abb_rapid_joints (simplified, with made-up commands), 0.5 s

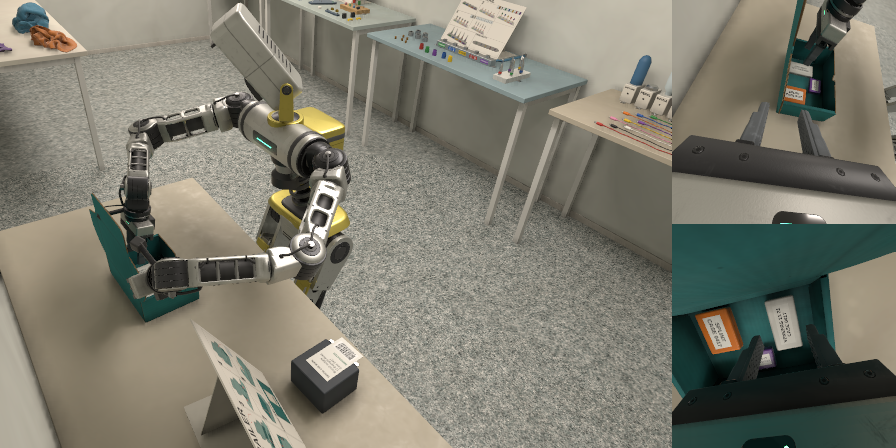R joints 76 26 -86 93 68 -85 66, 491 -83 85, 18 -1 -98, 0 -100 0, 58. L joints 72 41 -60 63 117 -84 -72, 554 181 210, -1 -76 -64, -100 1 0, 40. Torso joints 409. Base. Camera 829 1091 1030, -55 -59 -58, -76 64 7
T_ROB_R: MoveAbsJ [76.4,26.3,-85.6,92.5,68.2,-85.0,66.4], v10, fine, tool0;
T_ROB_R: g_MoveTo 57.8;
T_ROB_L: MoveAbsJ [72.4,41.1,-59.6,63.3,117.1,-84.3,-72.0], v10, fine, tool0;
T_ROB_L: g_MoveTo 39.7;
Set_torso [409.1];
Set_base [0.0,0.0,0.0];

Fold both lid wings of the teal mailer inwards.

T_ROB_R: MoveAbsJ [82.2,40.5,-78.9,104.4,79.0,-85.7,39.6], v200, fine, tool0;
T_ROB_R: g_MoveTo 45.9;
T_ROB_L: MoveAbsJ [72.5,41.1,-59.6,63.3,117.1,-84.4,-71.8], v10, fine, tool0;
Set_torso [407.5];
Set_base [-0.1,0.0,0.0];
